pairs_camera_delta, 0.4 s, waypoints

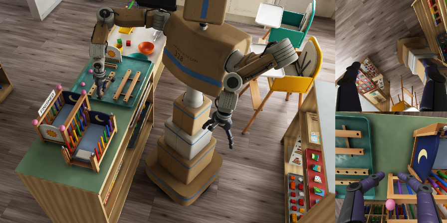R -386 -111 1701, -8 65 76, -24 72 -65, 26, tips 0 -21 146, 0 21 147. L 219 109 1265, -3 65 76, -72 -54 43, 126, tips 0 75 146, 0 -74 147. Base. Camera 1439, 4 -65 -76

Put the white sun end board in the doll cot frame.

R: position x=-5 y=-112 z=+106 rotation rx=+0.8 ry=-0.5 rz=+0.3 grip=+1 thumb thumb_x=+0 thumb_y=+0 thumb_z=+0 index index_x=+0 index_y=+0 index_z=+0 | L: position x=+0 y=+0 z=+0 rotation rx=+0.0 ry=+0.1 rz=-0.1 | base forward=+0 left=+0 turn_left=+0.0
